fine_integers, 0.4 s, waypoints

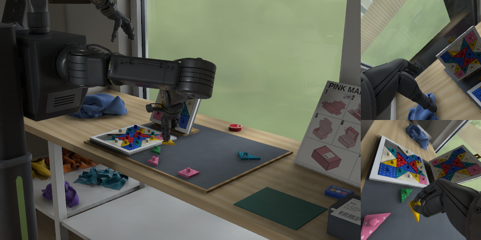R 407 -169 75, 0 -1 -100, 60 80 0, 5, tips 13 29 104, 21 46 106, 5 47 106, -9 35 48, -18 34 44. L 529 208 364, 0 0 -100, -100 0 0, 81, tips 13 10 103, 18 -89 104, 3 -90 105, -11 -90 102, -24 -88 86. Base. Camera -681 -1322 624, 68 68 -29, 71 -71 0
40656,-16886,7496,10013,29748,-70,537,1268,2860,10436,2066,4575,10574,495,4738,10551,-874,3494,4808,-1818,3445,4429,52918,20842,36422,22218,-22204,-32,8060,1262,1035,10330,1774,-8905,10425,334,-8954,10525,-1054,-9011,10210,-2367,-8788,8574,0,0,0

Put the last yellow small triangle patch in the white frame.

40215,-4575,7542,1981,31316,34,0,1347,3679,10205,1932,4134,10376,466,4258,10356,-901,3523,4776,-1779,3437,4426,52902,20888,36419,22211,-22206,-9,8060,1262,1035,10330,1774,-8904,10425,334,-8954,10525,-1054,-9011,10210,-2367,-8788,8574,-23,14,0
